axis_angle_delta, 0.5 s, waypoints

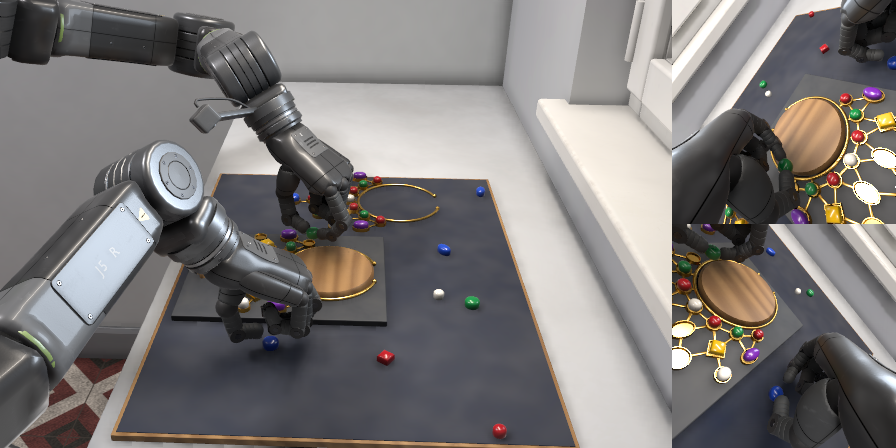R 469 -98 20, 0 0 -100, 94 34 0, 7, tips 17 31 106, 18 63 108, 6 43 74, -10 40 66, -22 40 59. L 502 84 39, 1 0 -100, -88 47 -1, 4, tips 18 -33 106, 18 -60 108, 7 -44 63, -10 -42 56, -22 -41 51. Base. Camera 556 -702 491, -3 88 -48, 100 4 1

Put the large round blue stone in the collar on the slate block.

right position: 0.0 0.0 0.0; rotation: -0.30 0.34 -0.89 0.2; gripper: 0.7; thumb: 0.0 0.0 0.0; index: 0.0 0.0 0.0; middle: 0.0 0.0 0.0; ring: 0.0 0.0 0.0; little: 0.0 0.0 0.0
left position: -9.1 -0.4 -0.8; rotation: 0.00 0.05 -1.00 11.9; gripper: 0.0; thumb: 0.1 -0.6 -0.2; index: 0.1 0.7 -0.3; middle: 0.0 0.0 0.0; ring: 0.0 0.0 0.0; little: 0.1 0.1 0.1
base: 0.0 0.0 0.0
